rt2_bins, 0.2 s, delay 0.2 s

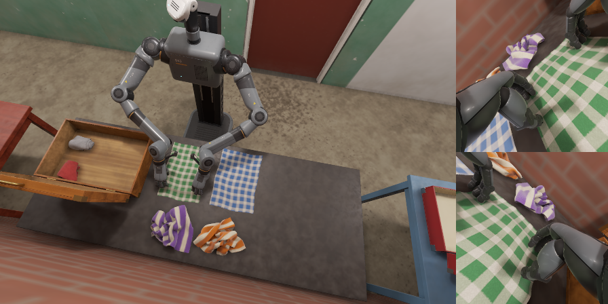R 654 -46 777, 0 1 -100, 98 18 1, 46, tips 17 16 123, 26 78 125, 6 78 124, -15 78 121. L 647 148 777, 0 0 -100, -99 17 0, 45, tips 16 -16 124, 26 -78 124, 6 -78 124, -15 -78 121. Base. Camera 918 349 1999, -39 -6 -92, -22 97 3

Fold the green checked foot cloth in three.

0 126 128 128 128 128 128 166 128 129 128 128 125 128 128 125 128 128 125 128 126 128 128 128 128 128 165 128 127 128 128 130 128 128 130 128 128 131 128 128 128 128
